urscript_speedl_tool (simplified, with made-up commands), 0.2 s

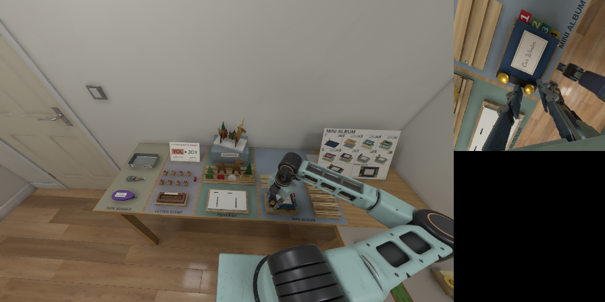R 226 695 347, 0 100 0, 58 0 -82, 34. Base. Camera 786, 0 71 71, 100 0 0

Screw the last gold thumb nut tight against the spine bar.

speedl(in_tool([0.000, -0.001, -0.002, 0.00, 0.00, -2.17]), a=5)
rq_move(193)
set_base([0.000, 0.000, 0.00])
